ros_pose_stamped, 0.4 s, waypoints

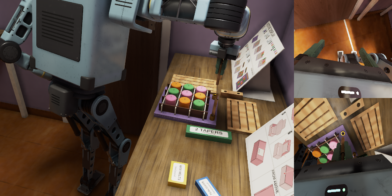R 238 -525 962, 0 0 -100, 3 -100 0, 11. L 138 196 638, 52 -16 -84, -18 -98 7, 110. Base. Camera -747 -765 1447, 71 44 -55, 54 -84 3
right_pose: {position: {x: 0.2376, y: -0.5255, z: 0.9623}, orientation: {x: 1.000, y: 0.014, z: -0.001, w: 0.001}}
right_gripper: {position: 0.0110}
left_pose: {position: {x: 0.1378, y: 0.1956, z: 0.6376}, orientation: {x: 0.956, y: -0.078, z: 0.277, w: 0.061}}
left_gripper: {position: 0.1100}
base: {forward: 0.0000, left: 0.0000, turn_left: 0.000}

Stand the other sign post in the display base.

right_pose: {position: {x: 0.2386, y: -0.5252, z: 0.9381}, orientation: {x: 1.000, y: 0.015, z: 0.000, w: 0.001}}
right_gripper: {position: 0.0000}
left_pose: {position: {x: 0.1377, y: 0.1957, z: 0.6376}, orientation: {x: 0.956, y: -0.078, z: 0.278, w: 0.061}}
